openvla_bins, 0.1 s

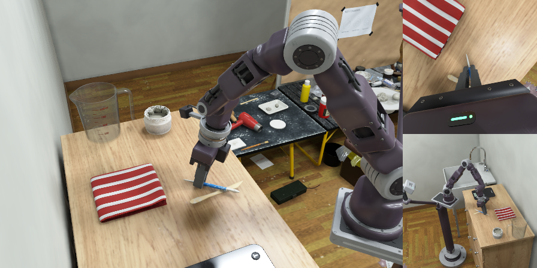R -4 117 899, -19 74 64, 38 -55 75, 7. Camera 641, -1 -81 -59

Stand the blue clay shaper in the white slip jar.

120 113 127 131 118 132 0
